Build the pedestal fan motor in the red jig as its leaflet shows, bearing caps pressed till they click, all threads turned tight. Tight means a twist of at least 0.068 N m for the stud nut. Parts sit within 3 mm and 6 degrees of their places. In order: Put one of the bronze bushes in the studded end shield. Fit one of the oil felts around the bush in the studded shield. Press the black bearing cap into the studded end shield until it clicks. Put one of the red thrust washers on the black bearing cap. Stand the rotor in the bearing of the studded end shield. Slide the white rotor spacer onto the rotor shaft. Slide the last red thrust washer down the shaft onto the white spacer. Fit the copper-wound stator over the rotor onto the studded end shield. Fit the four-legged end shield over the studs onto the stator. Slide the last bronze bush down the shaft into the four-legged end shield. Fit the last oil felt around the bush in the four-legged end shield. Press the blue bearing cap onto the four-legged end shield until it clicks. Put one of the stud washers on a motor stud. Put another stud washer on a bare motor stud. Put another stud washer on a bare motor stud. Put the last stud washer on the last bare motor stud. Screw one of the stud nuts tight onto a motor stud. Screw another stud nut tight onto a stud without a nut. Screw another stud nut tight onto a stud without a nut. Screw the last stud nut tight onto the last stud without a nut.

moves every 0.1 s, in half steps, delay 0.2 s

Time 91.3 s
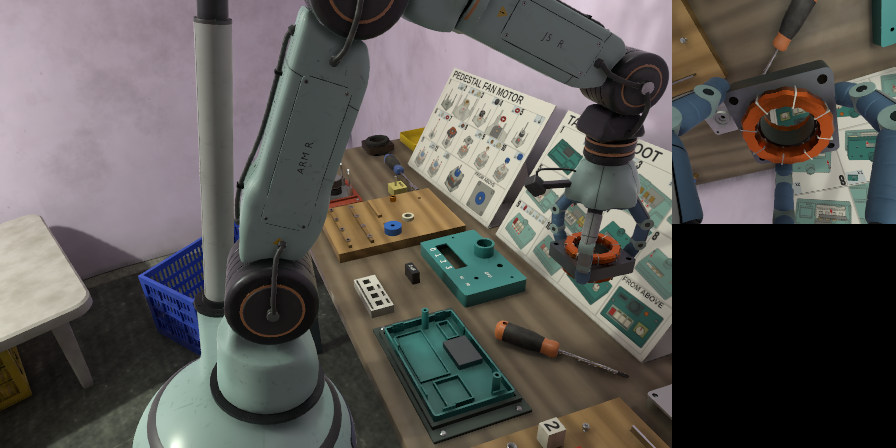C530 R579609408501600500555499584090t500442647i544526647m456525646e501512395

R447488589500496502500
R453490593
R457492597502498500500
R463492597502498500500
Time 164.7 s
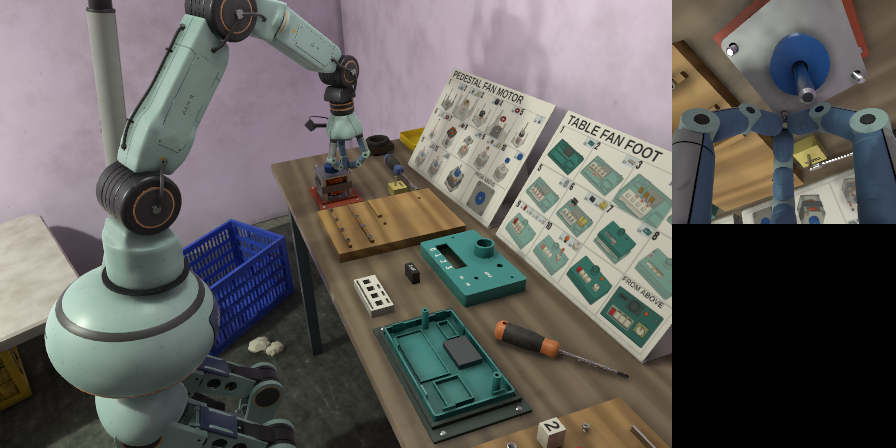C530 R494634557501600501573499568006t500490632i510506632m490505633e443527502

R500508500
R500506500
R500504500
R500504500
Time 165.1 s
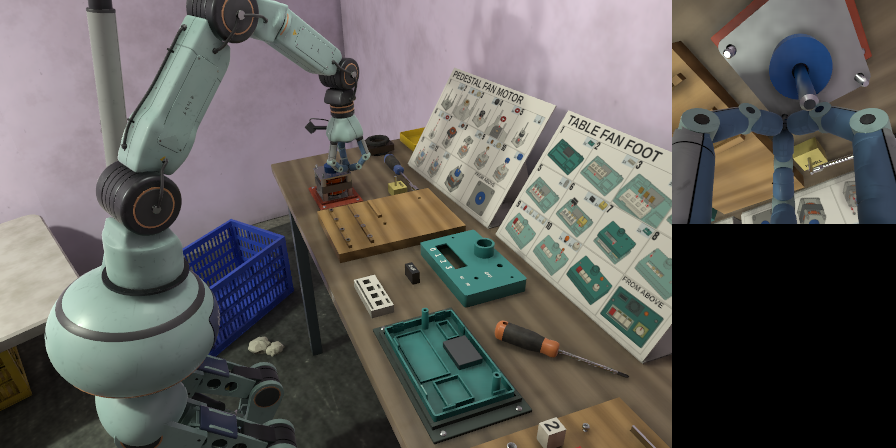C530 R494636557501600501573499568006t500490632i510506632m490505633e443527502

R500504500
hold
hold
hold
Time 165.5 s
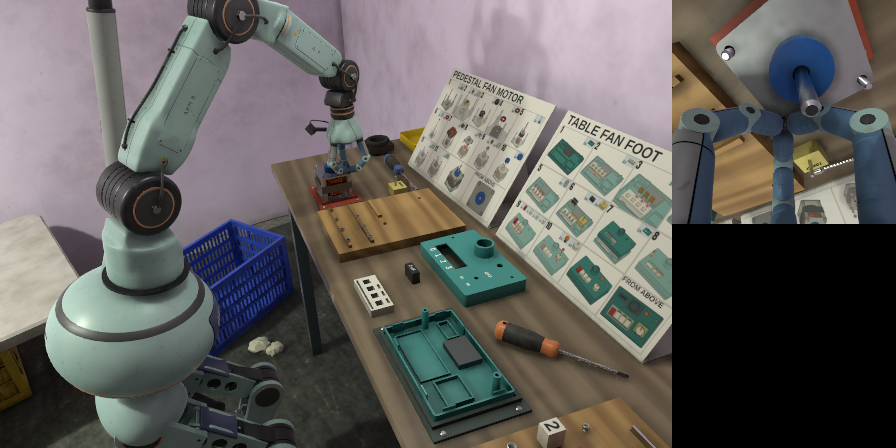C530 R494637557501600501573499568006t500490632i510506632m490505633e444528503

R500498500t500501499i498498498m503499498
Rt500501500i499500500m501500500
R500496500t500498500i502501500m498501500
R500494500t500499500i501501500m499501500
R500486500500498502500t500496500i503502500m496502500
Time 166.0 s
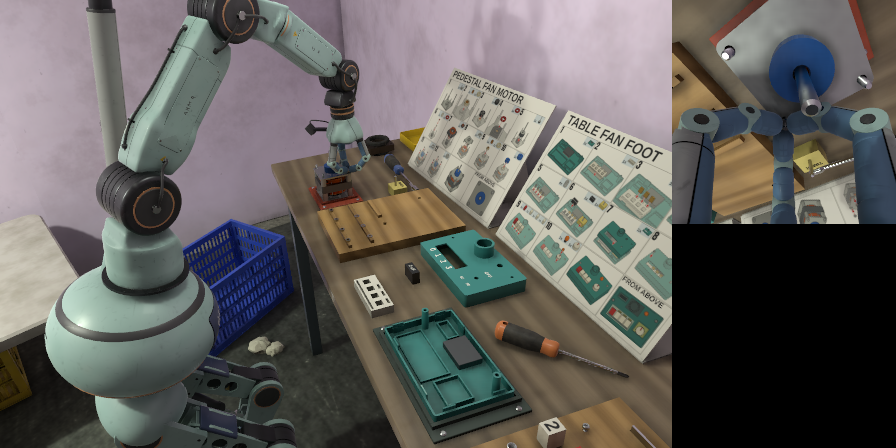C530 R494637557501600501573499568006t500490632i510506632m490505633e443528503

R500478496t500496500
R500478482500492500500i502501500m497502500
R502484468500486500500
R505492448500478500500
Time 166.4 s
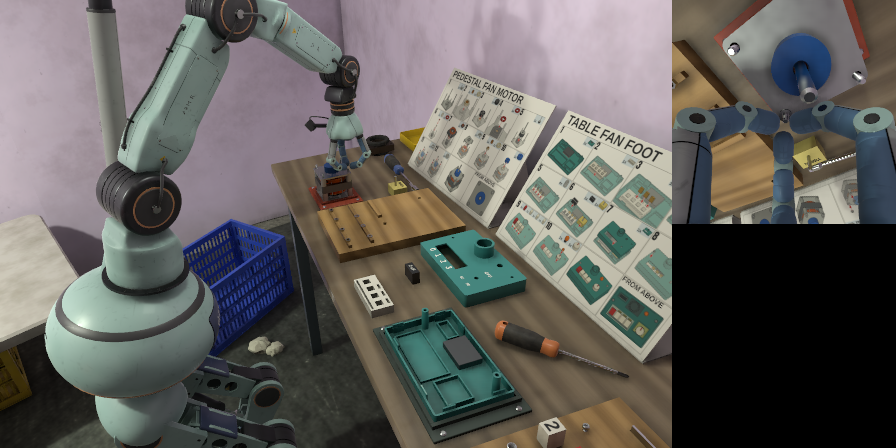C530 R494633556500600501572500569013t500486632i513508632m487507633e442526501

R507502432500472500500
R507506424500470500500
R507510420500468500500
R507514420498468500500
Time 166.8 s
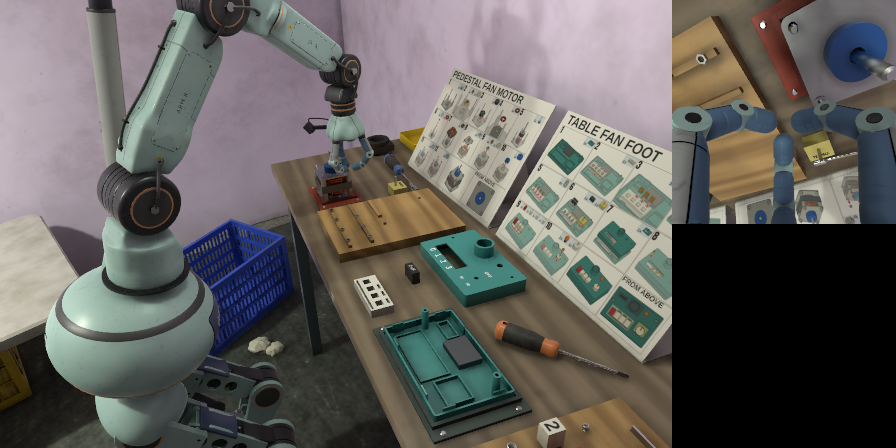C530 R495632544500600501558499581015t500485632i513508632m486508633e440522493

R507516422498468500500
R507518430500472500500
R505516442500476500500
R503514460498484500500
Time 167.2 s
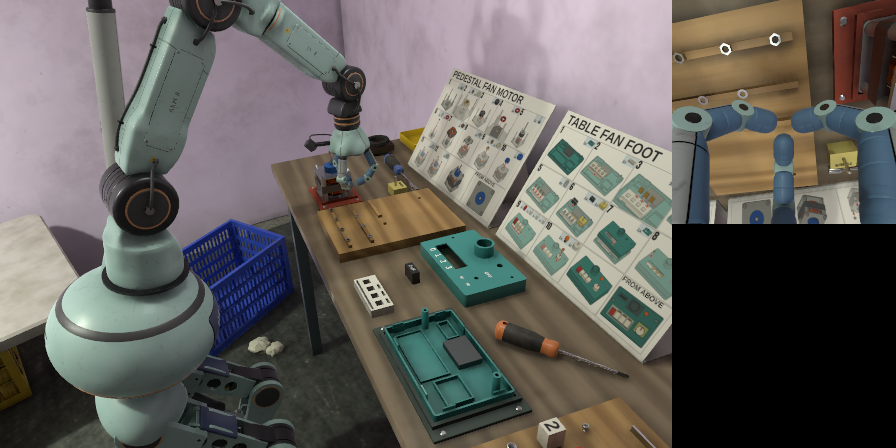C530 R496635527500600501537499593015t500485632i513508632m486508633e440519487

R502514476498490500500
R500508490
R500502496500498500500
hold
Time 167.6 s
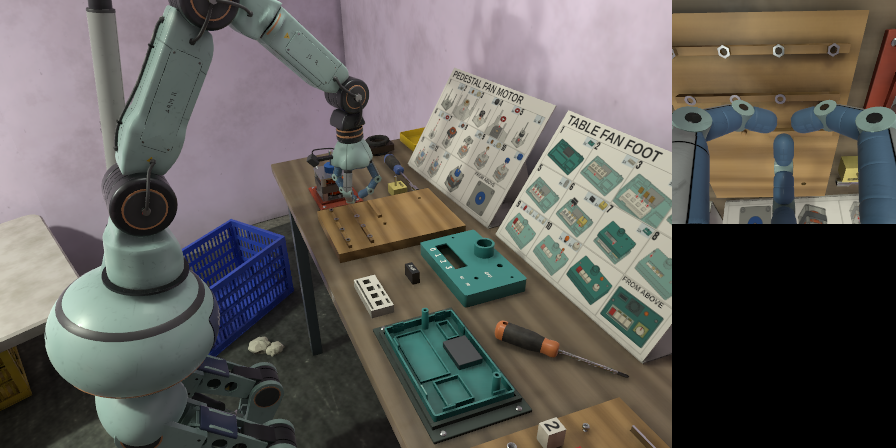C530 R497638519500600501527499596015t500485632i513508632m486508633e440519485

R500500500
R500504502
R500516500
R500530500498500500500
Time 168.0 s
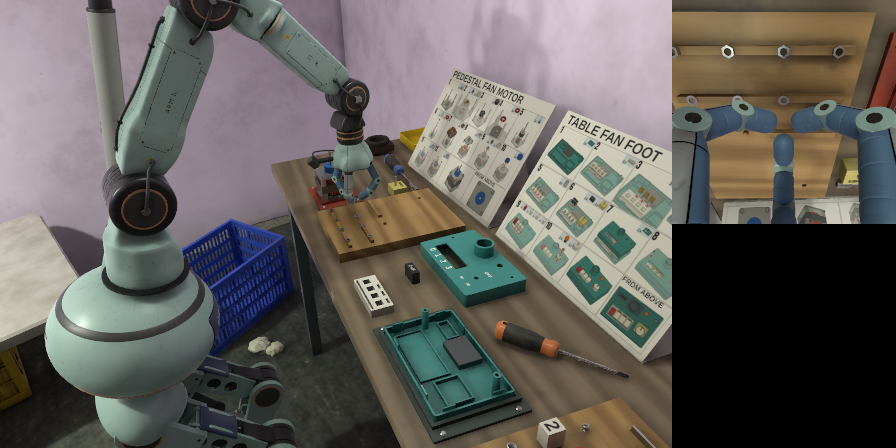C530 R497638518500600501526499597015t500485632i513508632m486508633e440519485

R502540500
R502544500
R500536500
R500522500
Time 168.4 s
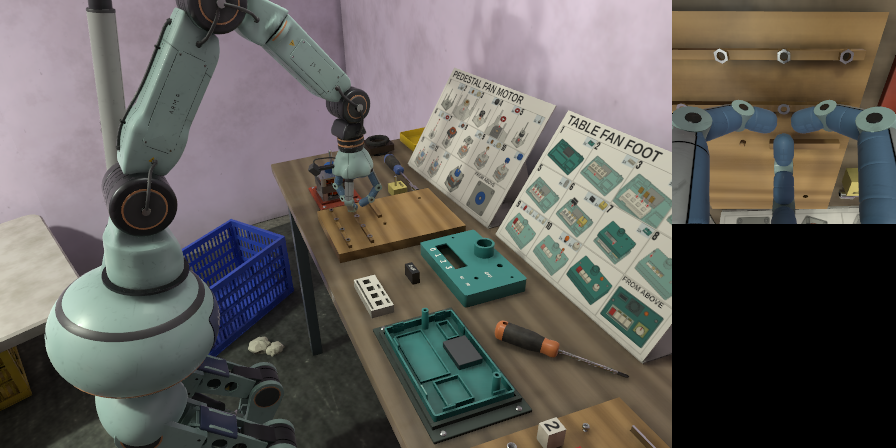C530 R497646519500600500526500597015t500485632i513508632m486508633e445522488

R500510500
hold
Rt500499501
Rt500505501i496498501m505497500
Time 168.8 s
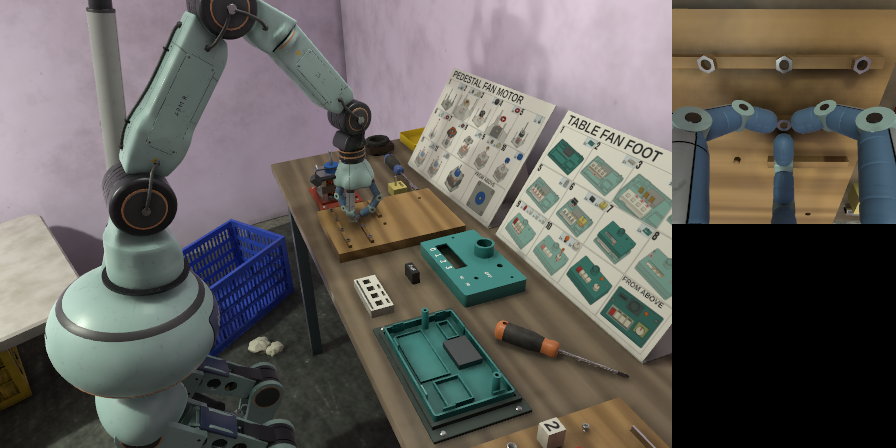C530 R497650518500600500526500597015t500485632i513508632m486508633e446523489

hold
Ri496497500
Rt500504500i496497500m505497499
Rt500500499i500499500m501500499
Rt500502498i497498497m504498497
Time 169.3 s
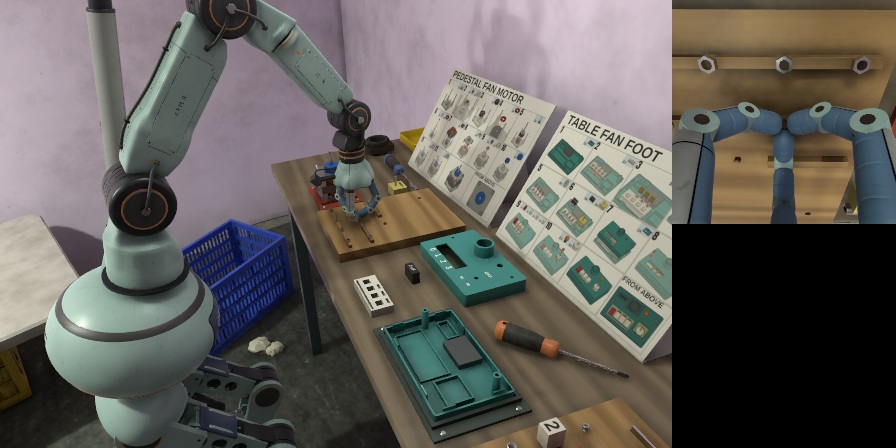C530 R497650518500600500526500597006t500489633i510506633m490505633e446523488

Rt500503497i495497496m505497496
hold
hold
R500494500
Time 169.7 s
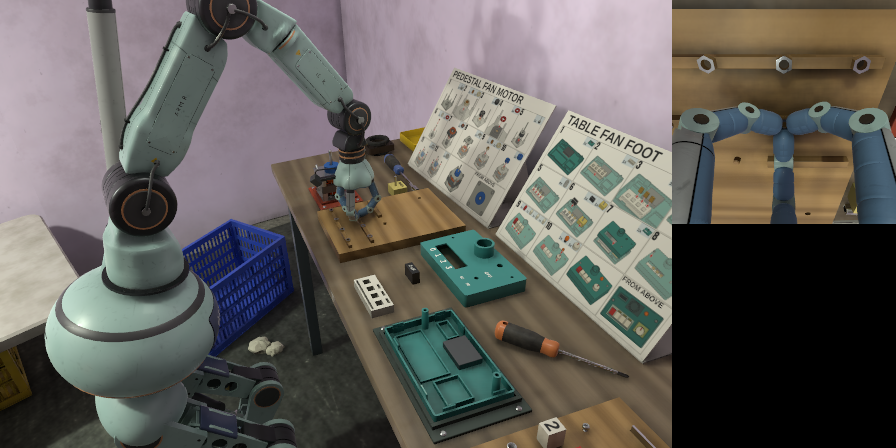C530 R497650519500600500526500597006t500489632i510506632m491505633e446523488

R500484500
R500468502
R500454506500496500500
R496444528500488500500
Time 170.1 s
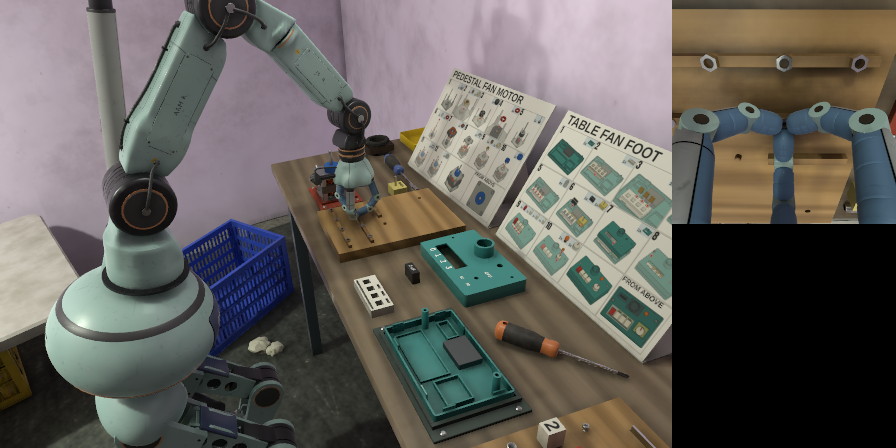C530 R497647518500600500526500597006t500489632i510506633m491505633e444522487

R493442552500480500500
R491444568500476500500
R489448580500474500500
R487458586500474500500
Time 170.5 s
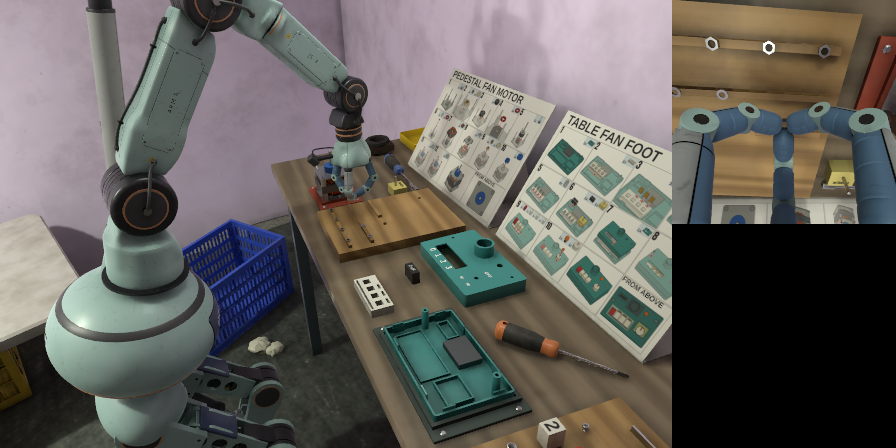C530 R496637524500600500518500598006t500489632i510506633m491505633e440519487

R487464590500474500500
R487466592500474500500
R487472592500476500500
R487482594502476502500
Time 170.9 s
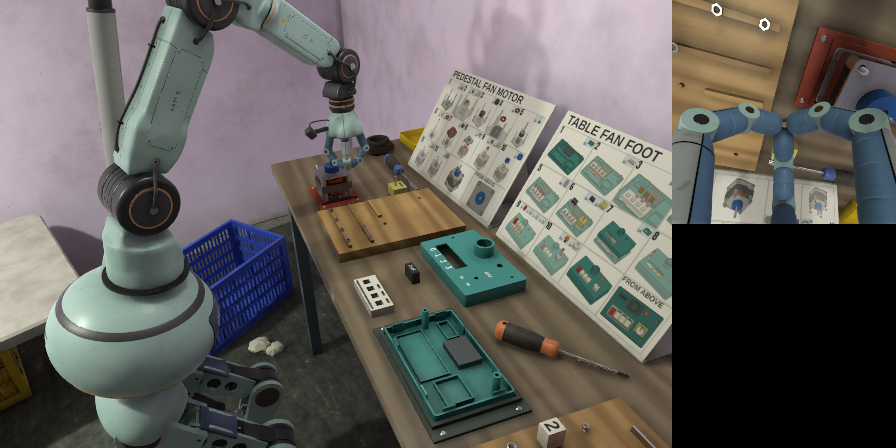C530 R493625546501600500496500600006t500489632i510506633m491505633e438521495

R487492594502474502500
R487508582500476500500
R489524568500480500500
R493530542502486500500
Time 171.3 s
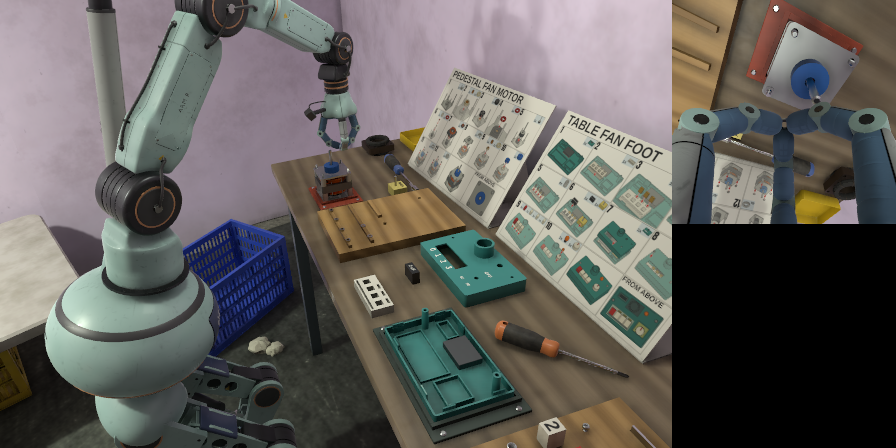C530 R490622566500600500477500597006t500489632i510506633m491505633e440527505

R498528518502490500500
R500516504
hold
hold
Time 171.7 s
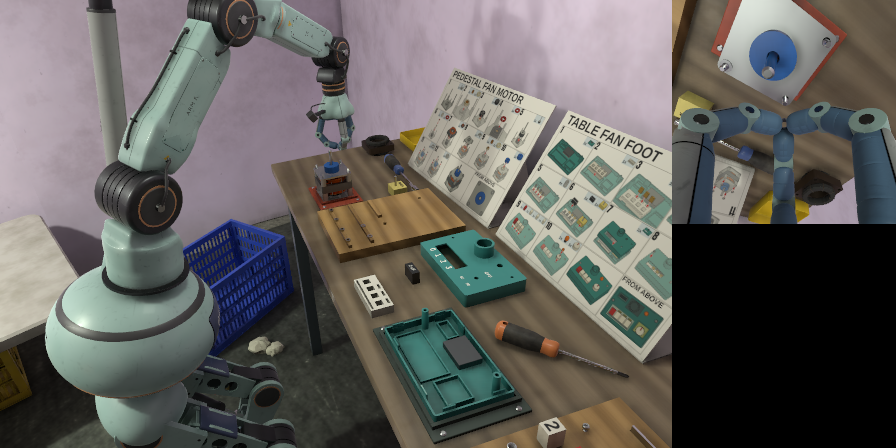C530 R489628574500600499467500594006t500489632i510506633m491505633e442531510

hold
R500512498502500500500
R500524498
R500528498
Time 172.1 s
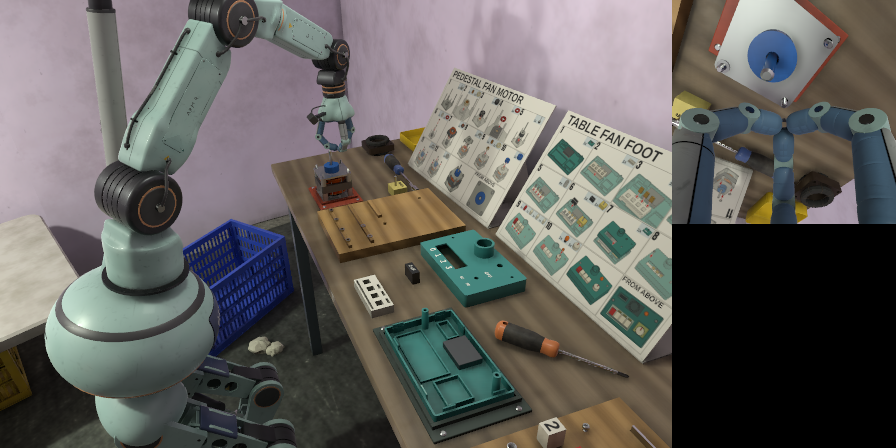C530 R489629574500600500467500594006t500489632i510506633m491505633e442531510

R500524500
R500514500
hold
hold
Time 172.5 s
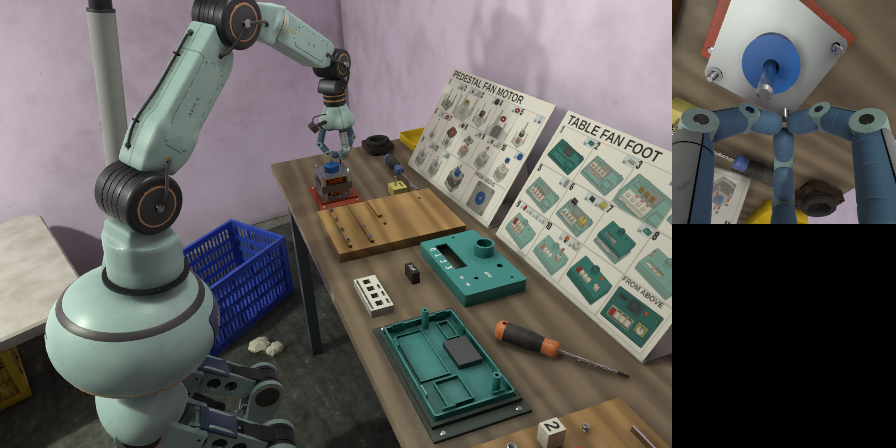C530 R489634574500600501467499594006t500489632i510506633m491505633e443532511

hold
R498502500
R500504500
R500506500i495497496m504498498
R500508500
R500508500
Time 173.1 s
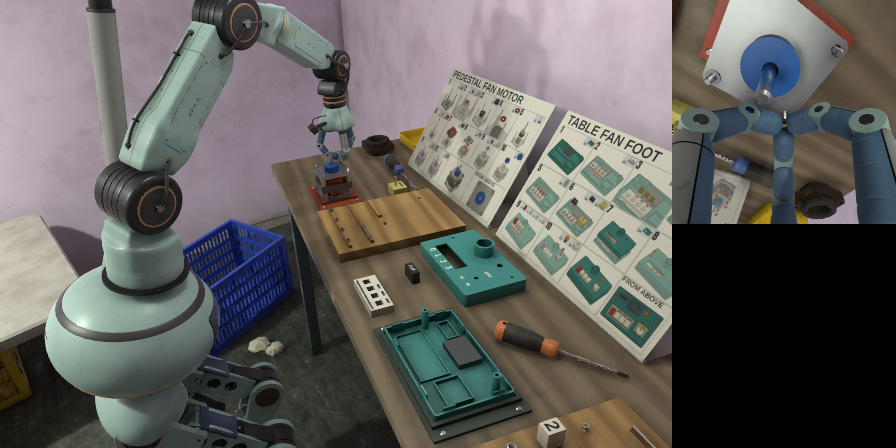C530 R489635573500600501467499594006t500489632i510506633m491505633e443532511

R500506500
R500504500
R500504500
hold
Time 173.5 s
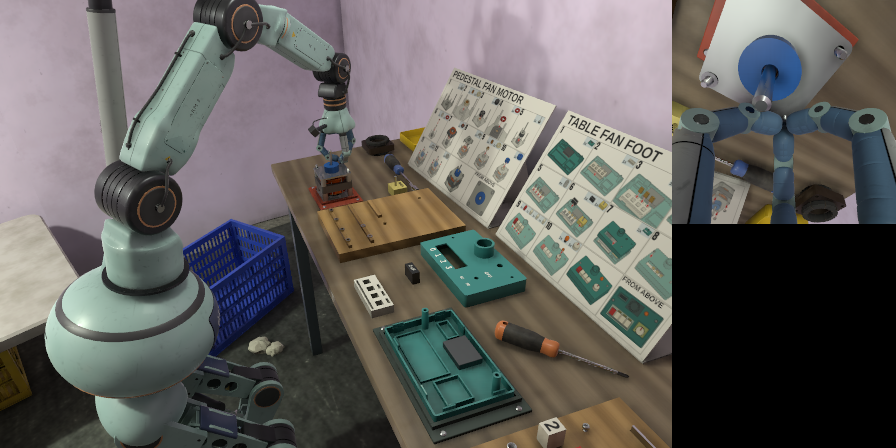C530 R489636573500600501467499594006t500489632i510506633m491505633e443533511

R500502500
hold
hold
R500498500t500502499i496498497m503498498
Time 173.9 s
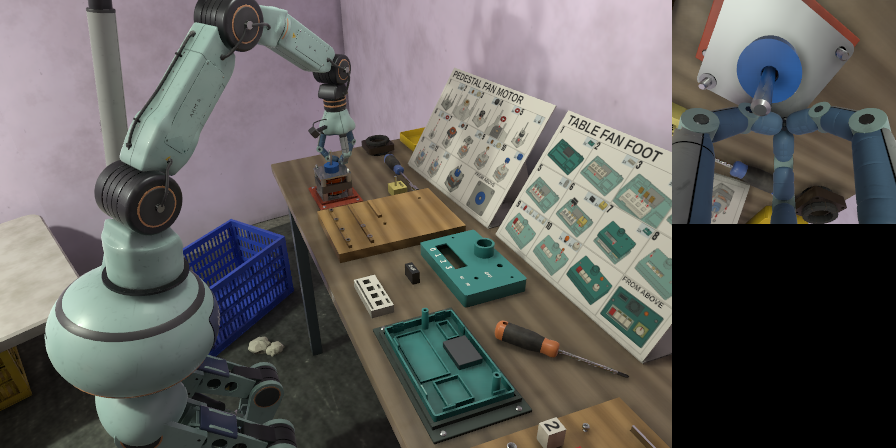C530 R489637573500600501467499594006t500489632i510506633m491505633e443533512

Rt500501499i499499499m501499499
R500496500t500499500i501501500m499501500
R500494500
R500482500500502500500t500497500i503502500m497502500
R500468498500504500500t500496500i503502500m496502500
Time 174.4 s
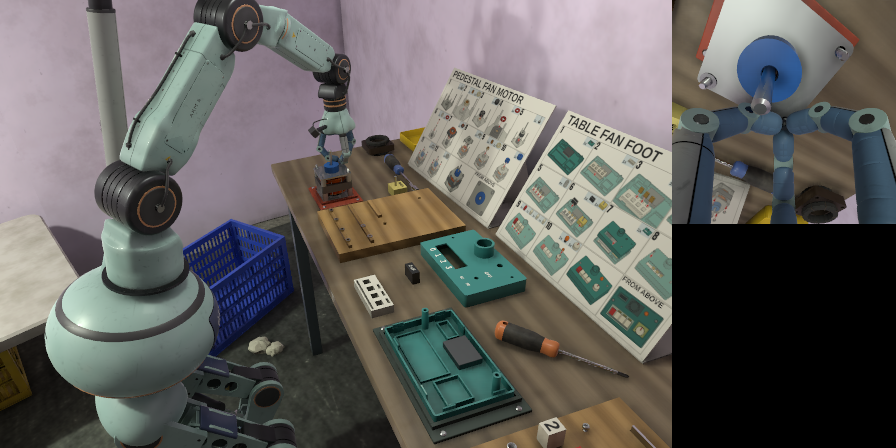C530 R489636573500600501467499594006t500489632i510506633m490505633e443533511

R502452482500510500500
R507440462500514500500t500498500
R511446436500518500500i501500500
R513464414500522500500
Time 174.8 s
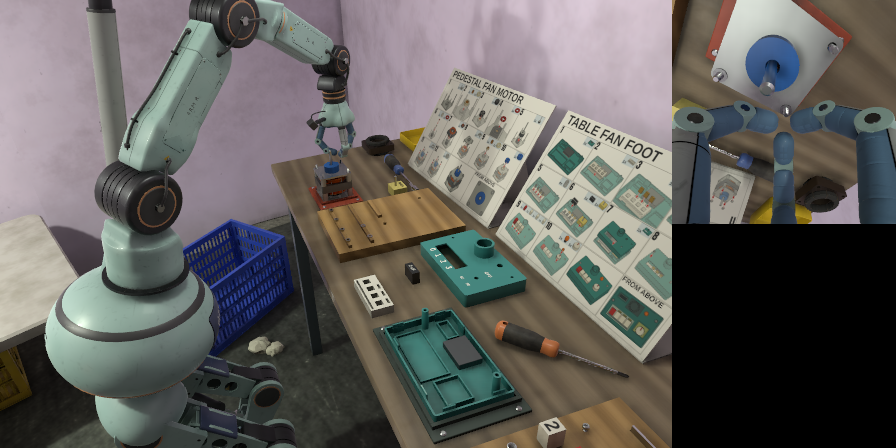C530 R489628571500600501472499596014t500485632i513508633m487507633e441528506

R517482402500524500500
R517496400498522500500
R517508402498522500500
R515514402500522500500
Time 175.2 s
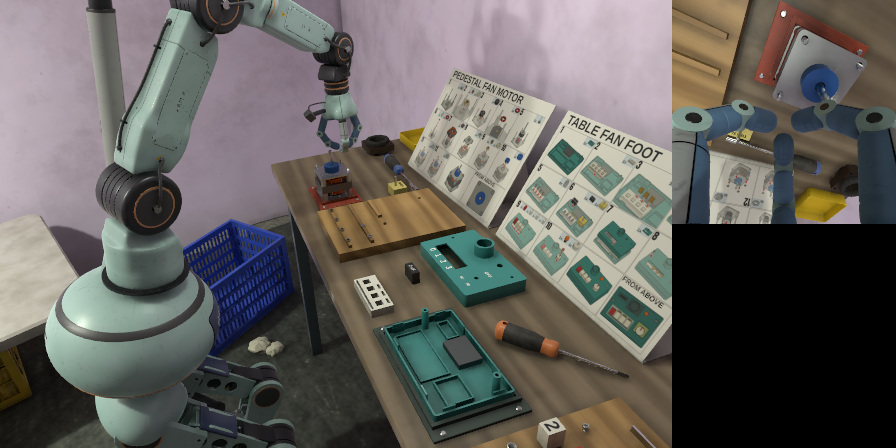C530 R492621554501600502487499599015t500485632i514508633m486507633e438521496

R515520400500522502500
R515524400498522502500
R517532404498522500500
R515536410498522500500
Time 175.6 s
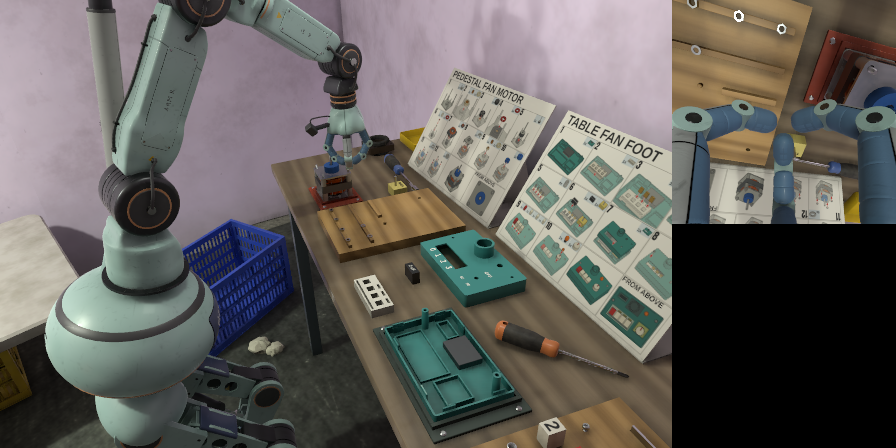C530 R496625530500600502505498600015t500485632i514508633m486507633e436516485

R513542420498520500500
R511544434498518500500
R507538458498512500500
R504528478498508498500
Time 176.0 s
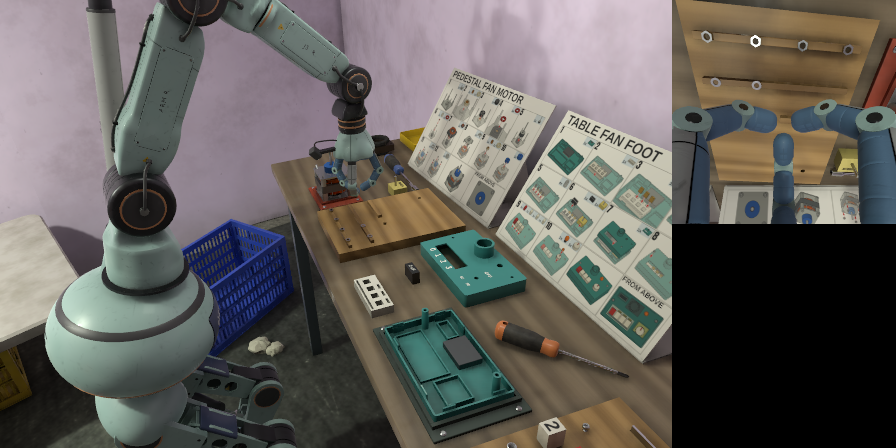C530 R499633511500600501521499598015t500485632i514508633m486507633e438517481

R502516492
R500506498500502500500
hold
hold
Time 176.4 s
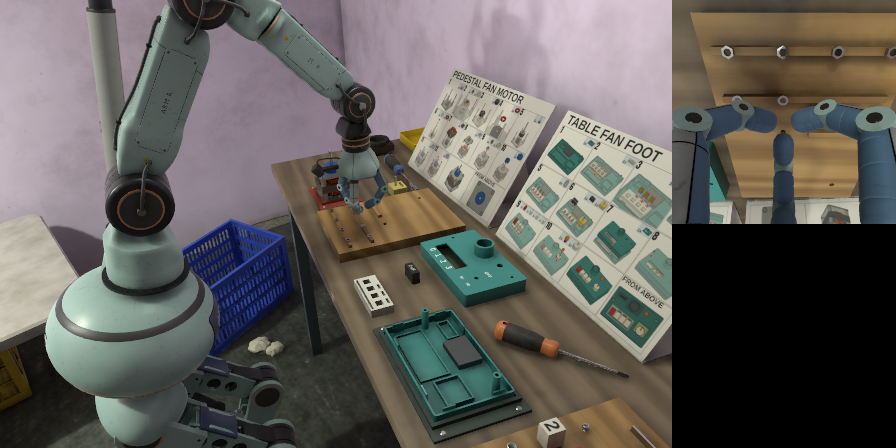C530 R500639506501600501526499596015t500485632i514508633m486507633e440518481

R500514500
R502530500500498500500
R502542500
R502544500
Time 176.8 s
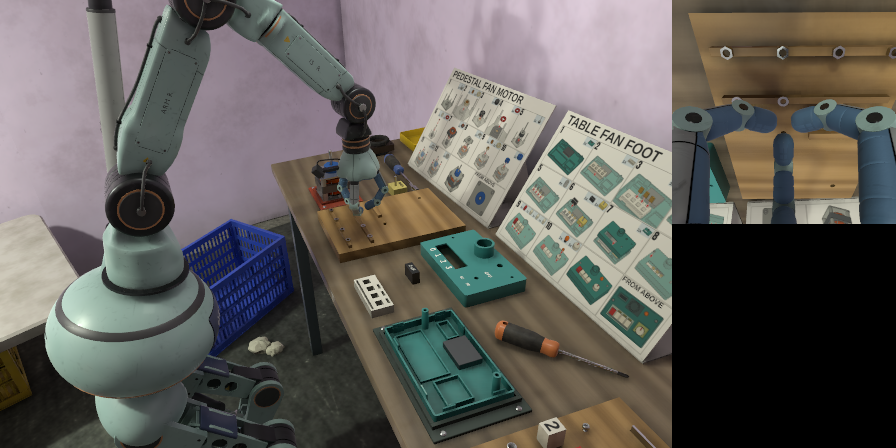C530 R500641506500600501527499596015t500485632i514508633m486507633e442519482

R502534500
R500522500
hold
hold
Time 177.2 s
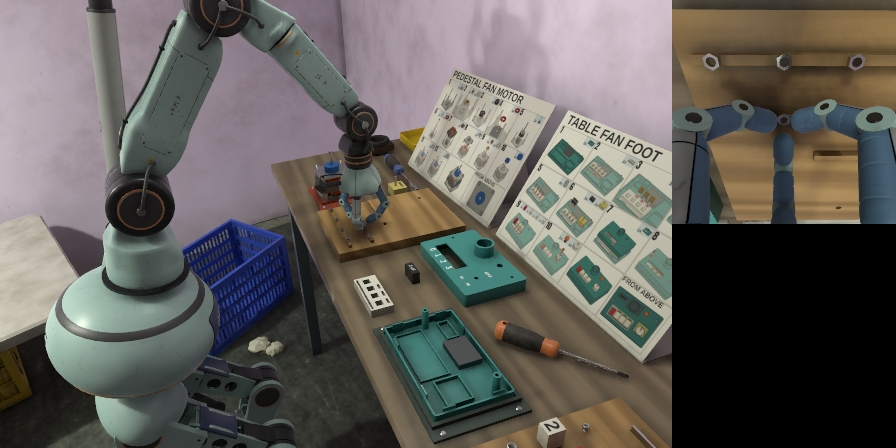C530 R500648506500600501526499597015t500485632i514508633m486507633e446522483

R500500500t500505500i496498500m505498499
hold
Rt500505500i496498500m505498500
Rt500504500i495497500m504498500
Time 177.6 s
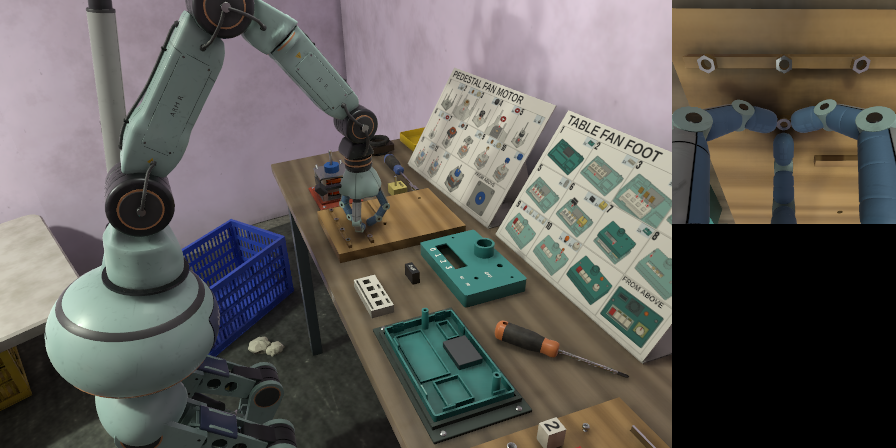C530 R500650506500600501526499597014t500486632i513507633m487507633e447522483

Rt500504500m504497500
Rt500501499i497498498m502498498
Rt500503497i495497495m505497495
hold
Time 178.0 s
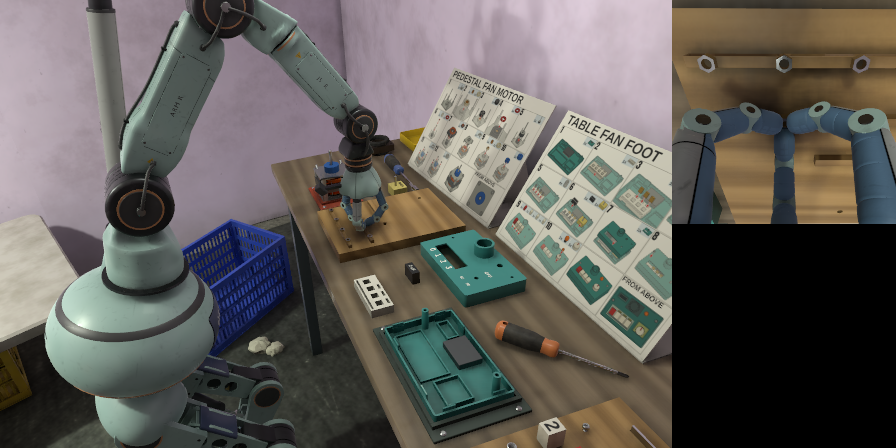C530 R500649506501600501526499597005t500490634i510506634m491506634e446522483

hold
hold
R500492500
R500482500
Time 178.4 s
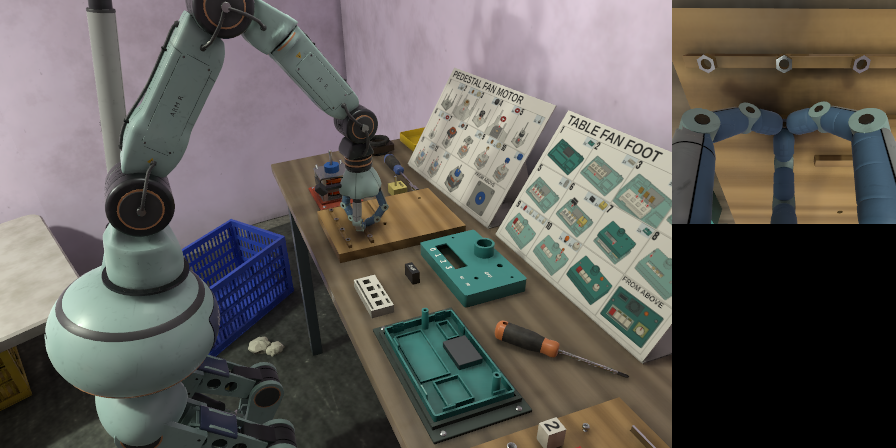C530 R500650506500600501526499597006t500490633i510506633m491505633e447522483

R500468502
R498456508
R488448526498498500500
R477446548
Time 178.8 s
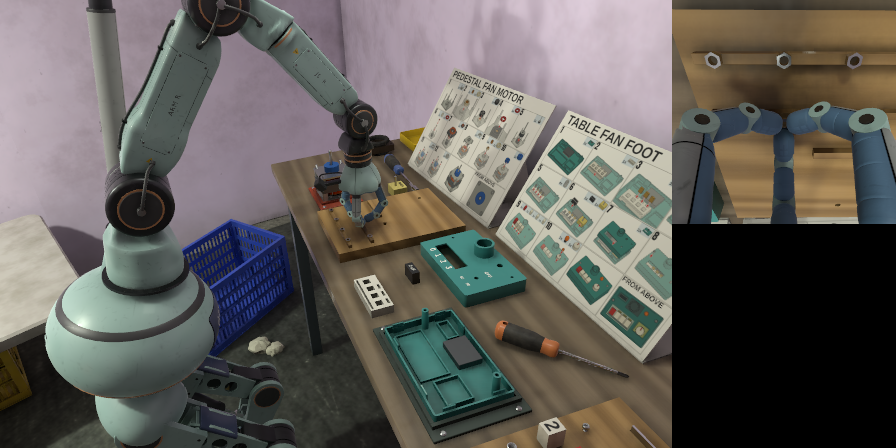C530 R500644507501600501526499597006t500490633i510506633m491505633e443520482

R469450568500498500500
R465454577
R465460581500496502500
R463464583
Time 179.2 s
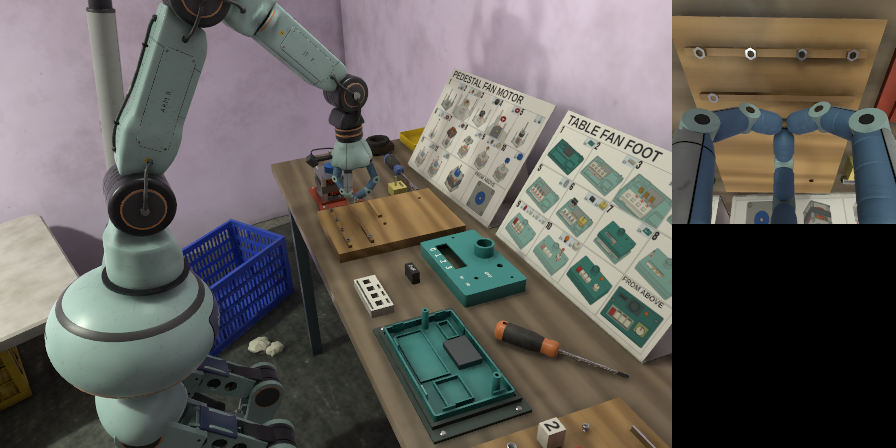C530 R496634516501600500525500597006t500490633i510506633m491505633e437517483

R463468585502498500500
R461472585502498500500
R461478587500496502500
R461482587
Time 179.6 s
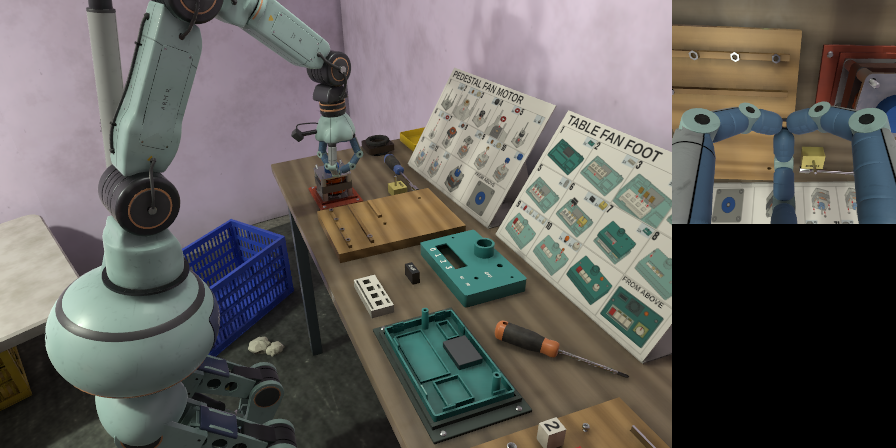C530 R488626535501600500523500597006t500490633i510506633m491505633e433516487

R461488589502498500500
R461498587502498500500
R465512577502496500500
R471524564
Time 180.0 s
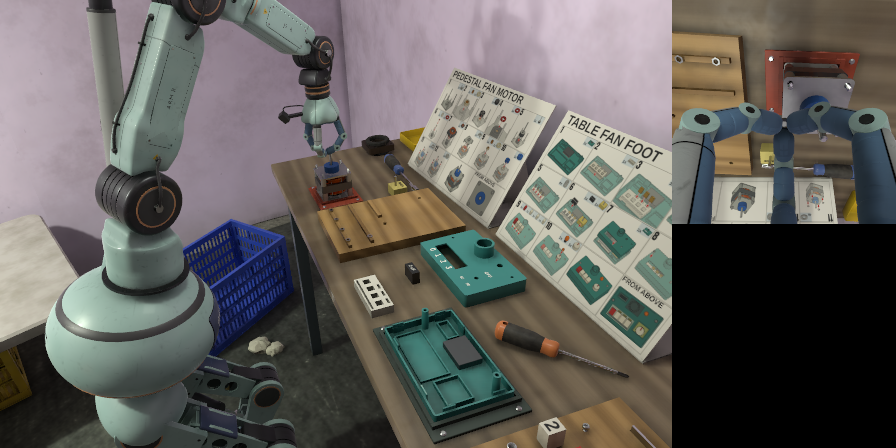C530 R479622554501600500521500598006t500490633i510506633m491505633e432517494

R481528540
R492526516
R498516504
hold
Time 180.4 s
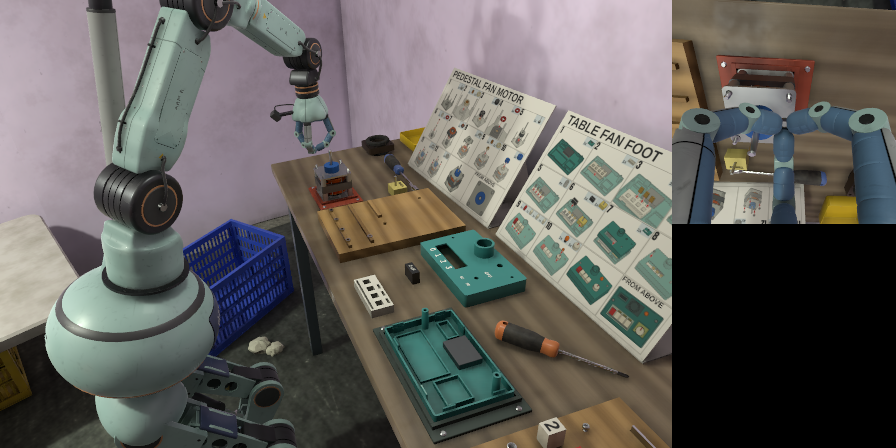C530 R472626568501600500519500598006t500490633i510506633m491505633e433522503

hold
hold
R502512500
R504526500
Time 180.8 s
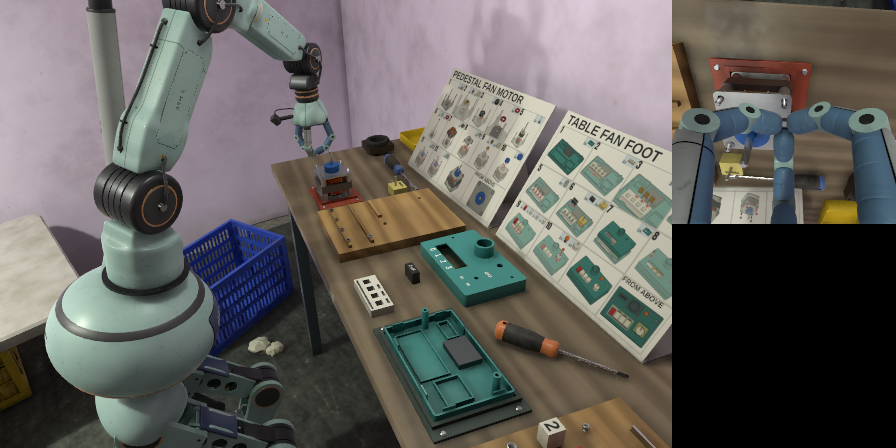C530 R472628569501600500519499598006t500490633i510506633m491505633e433522504

R502530500
R500526500
R500516500i496497497m505498496
hold
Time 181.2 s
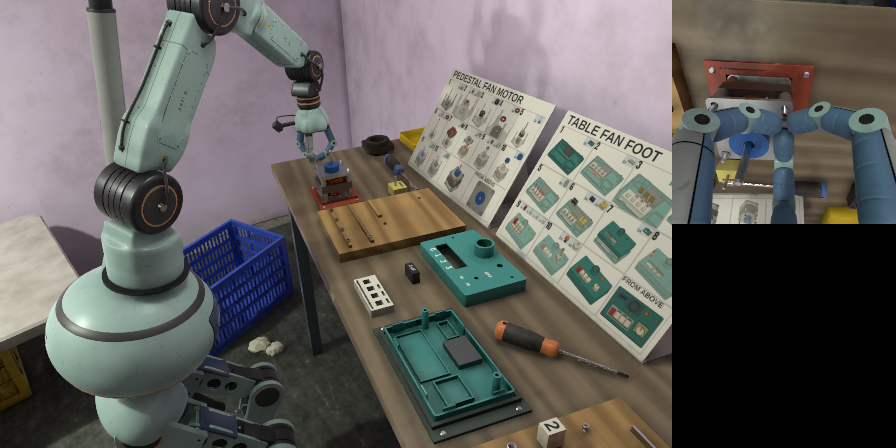C530 R473634569500600500519500598006t500490633i510506633m491505633e435524506

hold
hold
hold
R500502500
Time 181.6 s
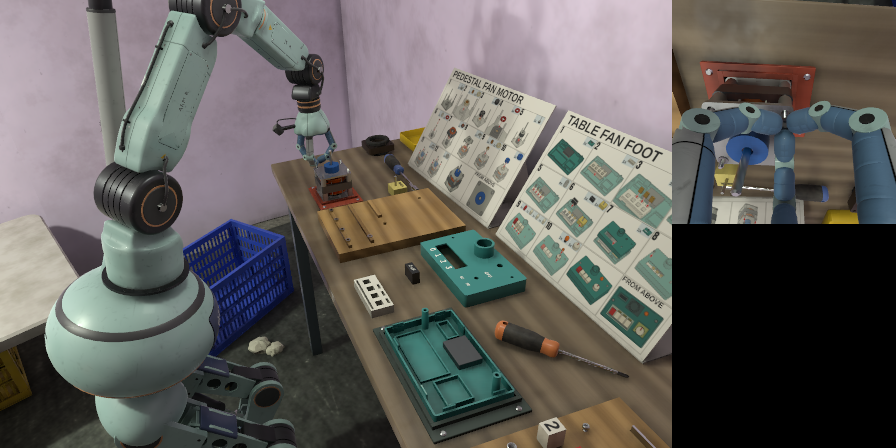C530 R473634569501600501519499598006t500490633i510505633m491506632e435524506

R500504500
R500506500
R500508500
R500508500
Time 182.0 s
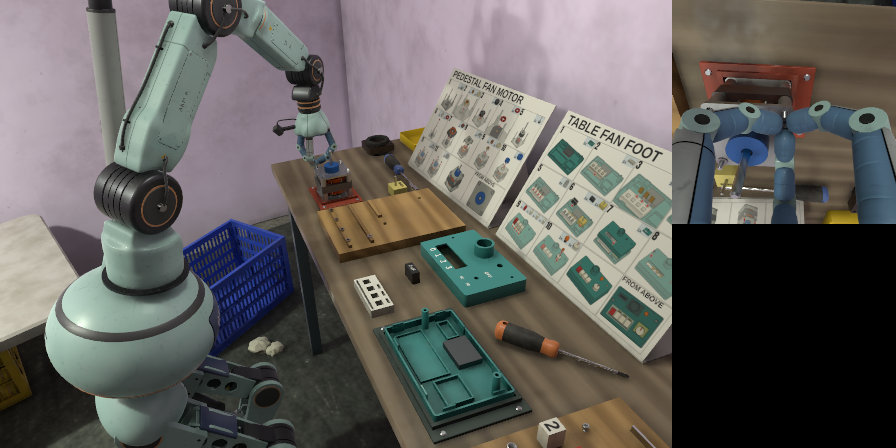C530 R473635569501600501519499598006t500490633i511505633m491506632e435525506

R500506500
R500504500t500504497i495498497m504497498
R500504500
hold
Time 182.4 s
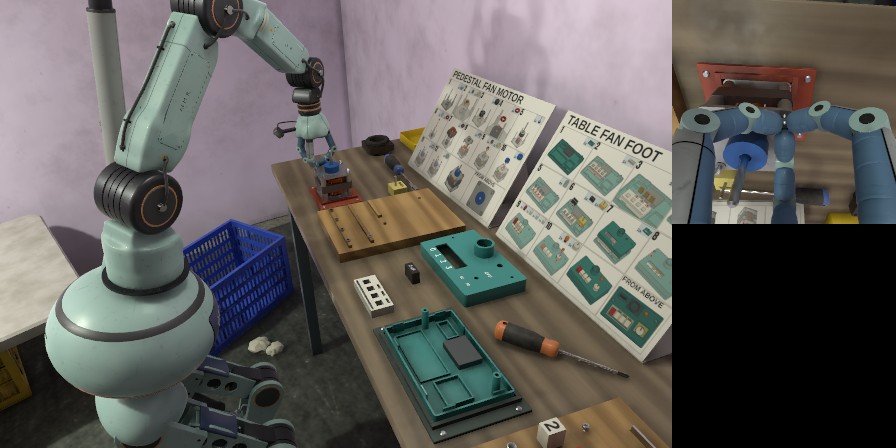C530 R473637569501600500519499598006t500490633i511505633m491506632e436525507

hold
hold
R500498500t500502499i497499498m502498498
Rt500500501i500499500m501500500
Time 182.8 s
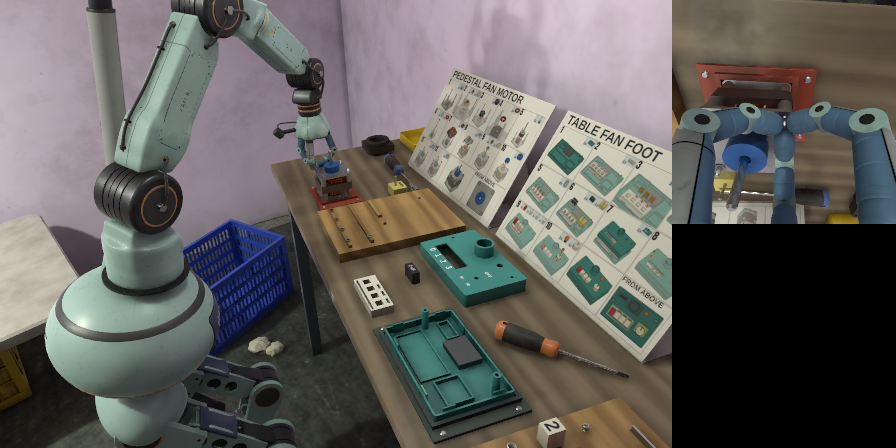C530 R473637569501600500519499598006t500490632i510506633m491506633e436525507

R500498500t500498500i502501500m498501500
R500494500t500499500i501500500m499501500
R500482500t500496500i504502500m496502500
R500466498t500496500i503502500m496502500
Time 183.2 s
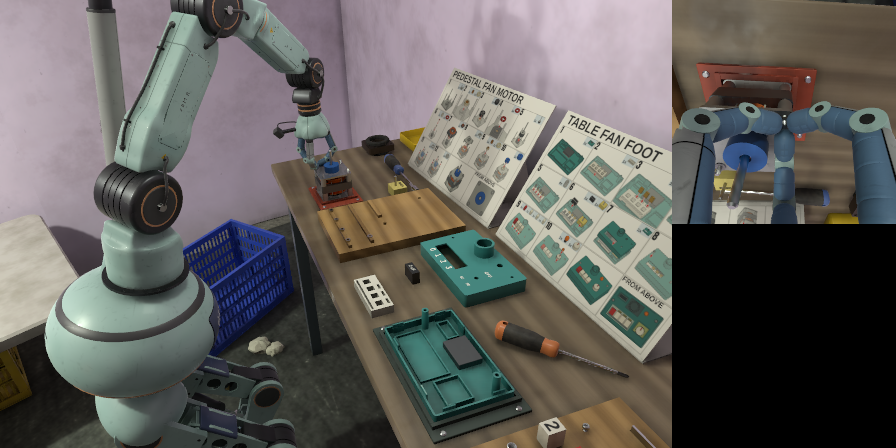C530 R473636569501600501519499598007t500489633i511506633m490506633e436525507

R504444488t500496500
R510428476
R523434450500502502500
R533452424
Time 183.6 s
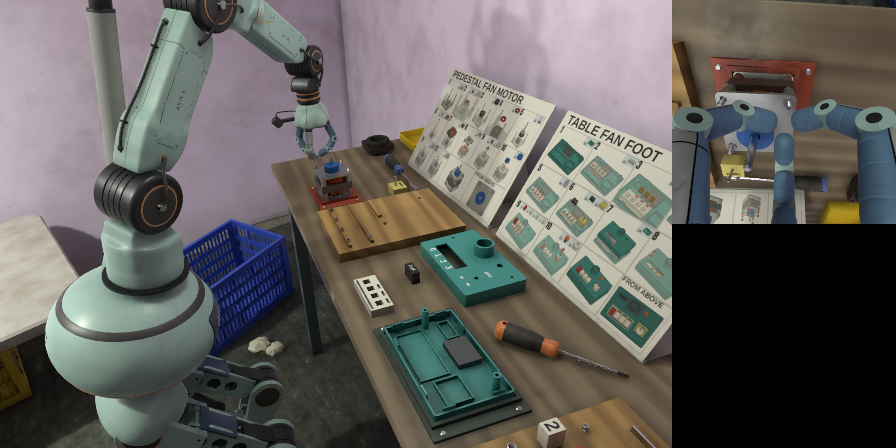C530 R473627567501600501519499598015t500485633i514508633m486508633e434522503

R537476411498502500500
R539494405498504500500
R539508405
R539516405498502500500
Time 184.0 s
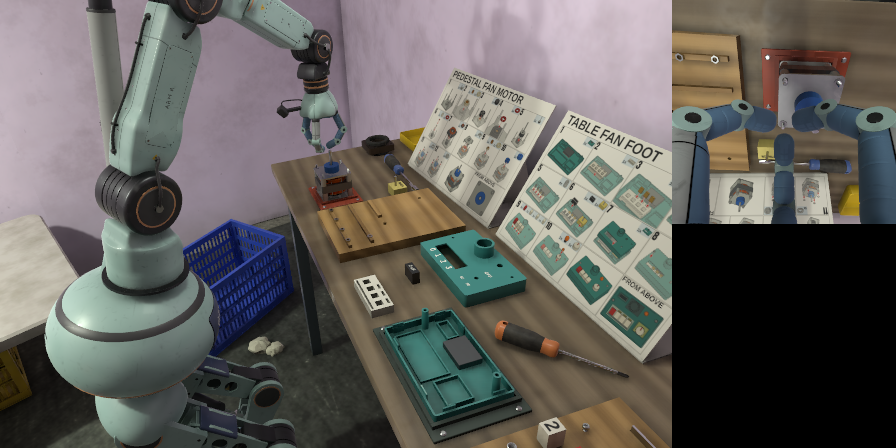C530 R481618548500600501521499598016t500484633i514508633m486508633e431515489

R539524405
R539528409500502500500
R539532409500504500500
R537534411
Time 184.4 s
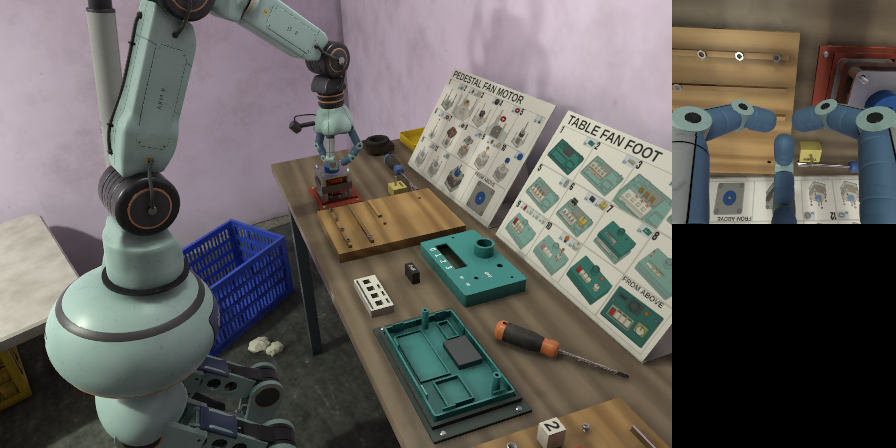C530 R489622529500600501522499598016t500484633i514508633m486508633e431514484

R537538411498502498500
R535540413498502498500
R533540418498502500500
R529538430498502500500
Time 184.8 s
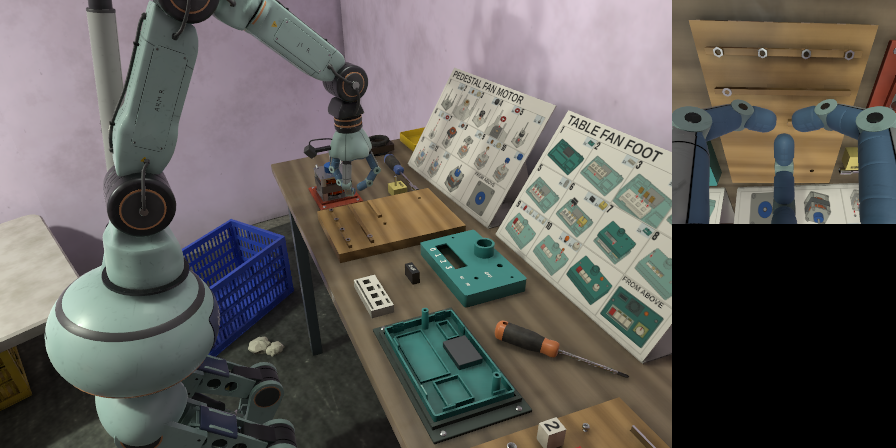C530 R497630509500600501524499597016t500484633i514508633m486508633e434515480

R521530448
R512522468
R506510486
hold
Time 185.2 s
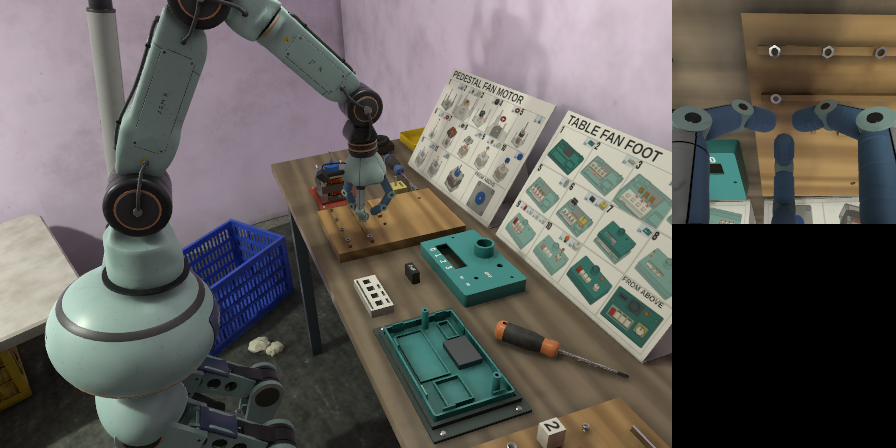C530 R503637495500600501525499597016t500484633i514508633m486508633e440517478

R500500500
R500500500500502500500
hold
R500504500
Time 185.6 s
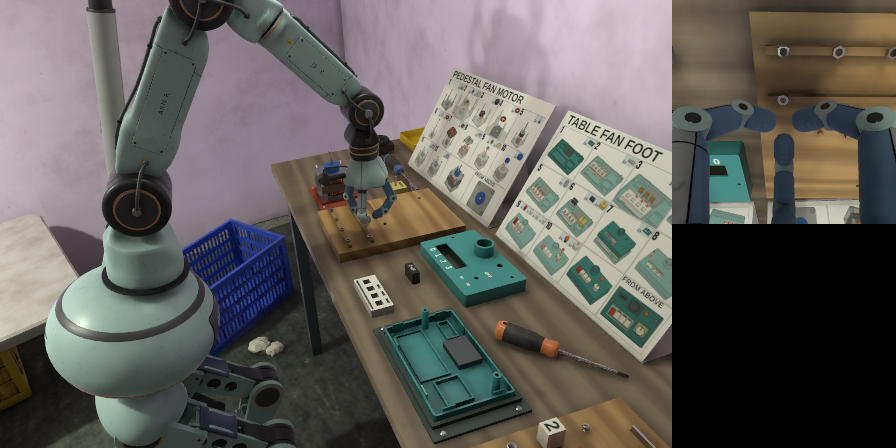C530 R503638494500600501526500597016t500484633i514508633m486508633e441518477

R500516500
R502530500
R502542500
R500546500500502498500
